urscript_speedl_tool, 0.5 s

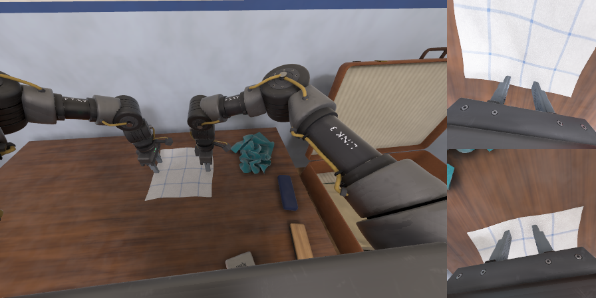R -68 551 391, 0 100 0, 3 0 -100, 44. L -294 551 383, 0 100 -1, 3 -1 -100, 45. Base. Head -6 49. Camera 711, 0 75 66, 100 0 0

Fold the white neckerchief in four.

speedl(in_tool([-0.002, -0.001, 0.047, 0.00, 0.00, 0.00]), a=5) # right
rq_move(153) # right
speedl(in_tool([0.001, -0.002, 0.049, 0.00, 0.00, 0.00]), a=5) # left
rq_move(152) # left
set_base([0.000, 0.000, 0.000])
set_head([0.00, 0.00])
